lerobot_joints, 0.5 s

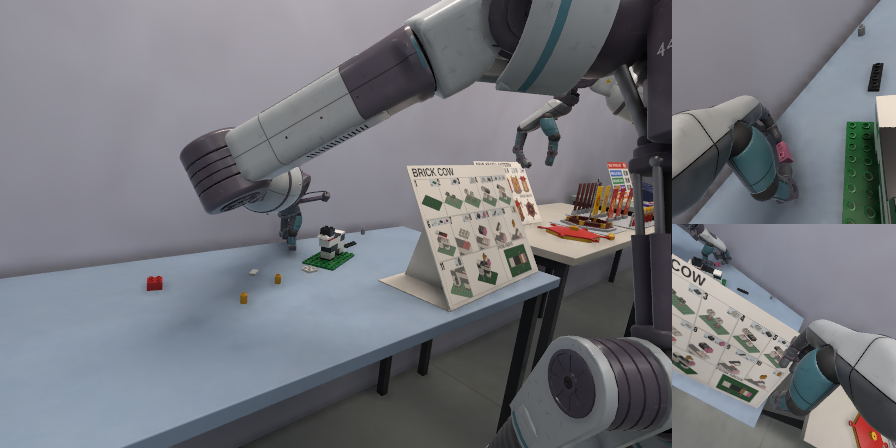R joints 82 55 -55 122 -107 86 -157, 594 -178 338, -17 -14 -98, 78 59 -22, 45, tips 21 26 153, 30 90 155, 5 91 154. L joints 29 57 -23 94 37 -51 34, 673 511 6, 0 -1 -100, -98 -17 0, 27, tips 24 -25 133, 25 -91 135, 9 -54 93. Torso joints 511. Base. Camera -554 477 394, 97 -8 -24, -6 -99 9
{"right_j1.pos": 81.8, "right_j2.pos": 54.8, "right_j3.pos": -54.9, "right_j4.pos": 122.2, "right_j5.pos": -106.8, "right_j6.pos": 86.3, "right_j7.pos": -157.0, "right_grip.pos": 37, "right_thumb_x.pos": 21.0, "right_thumb_y.pos": 25.6, "right_thumb_z.pos": 153.3, "right_index_x.pos": 30.1, "right_index_y.pos": 90.3, "right_index_z.pos": 154.5, "right_middle_x.pos": 5.5, "right_middle_y.pos": 90.6, "right_middle_z.pos": 154.3, "left_j1.pos": 29.2, "left_j2.pos": 57.3, "left_j3.pos": -23.4, "left_j4.pos": 94.3, "left_j5.pos": 37.3, "left_j6.pos": -50.8, "left_j7.pos": 34.5, "left_grip.pos": 23, "left_thumb_x.pos": 23.9, "left_thumb_y.pos": -25.2, "left_thumb_z.pos": 133.0, "left_index_x.pos": 24.8, "left_index_y.pos": -90.9, "left_index_z.pos": 135.1, "left_middle_x.pos": 8.8, "left_middle_y.pos": -54.4, "left_middle_z.pos": 93.0, "t1.pos": 511.0, "forward.pos": 0.0, "left.pos": 0.0, "turn_left.pos": 0.0}

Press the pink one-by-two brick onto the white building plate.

{"right_j1.pos": 81.7, "right_j2.pos": 54.8, "right_j3.pos": -54.9, "right_j4.pos": 122.2, "right_j5.pos": -106.8, "right_j6.pos": 86.2, "right_j7.pos": -157.0, "right_grip.pos": 37, "right_thumb_x.pos": 21.3, "right_thumb_y.pos": 26.0, "right_thumb_z.pos": 153.3, "right_index_x.pos": 30.0, "right_index_y.pos": 90.1, "right_index_z.pos": 155.0, "right_middle_x.pos": 5.5, "right_middle_y.pos": 90.5, "right_middle_z.pos": 154.2, "left_j1.pos": 29.1, "left_j2.pos": 57.3, "left_j3.pos": -23.4, "left_j4.pos": 94.4, "left_j5.pos": 37.1, "left_j6.pos": -50.7, "left_j7.pos": 34.6, "left_grip.pos": 16, "left_thumb_x.pos": 23.9, "left_thumb_y.pos": -30.2, "left_thumb_z.pos": 133.0, "left_index_x.pos": 24.8, "left_index_y.pos": -84.9, "left_index_z.pos": 135.1, "left_middle_x.pos": 8.8, "left_middle_y.pos": -54.4, "left_middle_z.pos": 93.1, "t1.pos": 511.0, "forward.pos": 0.0, "left.pos": -0.1, "turn_left.pos": 0.0}
